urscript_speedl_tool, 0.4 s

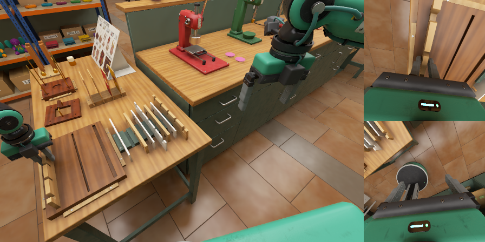R 210 263 326, 0 100 0, 98 0 22, 110. L -481 512 307, 0 100 0, 82 0 57, 20. Base. Camera 570, 0 72 70, 100 0 0

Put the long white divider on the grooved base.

speedl(in_tool([0.000, 0.000, 0.000, 0.00, 0.00, 0.00]), a=5) # right
rq_move(0) # right
speedl(in_tool([-0.001, 0.001, -0.006, 0.00, 0.00, 0.00]), a=5) # left
rq_move(193) # left
set_base([0.000, 0.000, 0.000])
